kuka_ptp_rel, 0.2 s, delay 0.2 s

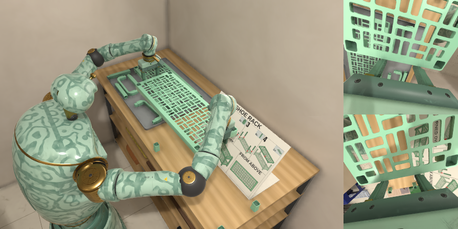R joints 116 43 -79 78 149 -142 2, 591 -297 1019, 0 -2 -100, 100 0 0, 70. L joints 119 39 -83 79 149 -137 4, 591 255 1022, 1 2 -100, -100 -1 -1, 70. Torso joints 199. Base. Camera 71 -780 1825, 39 62 -68, 84 -54 -1

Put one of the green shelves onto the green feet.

L: GRIP(70.2)
SET_base({forward 0.0, left -0.8, turn_left 0.00})
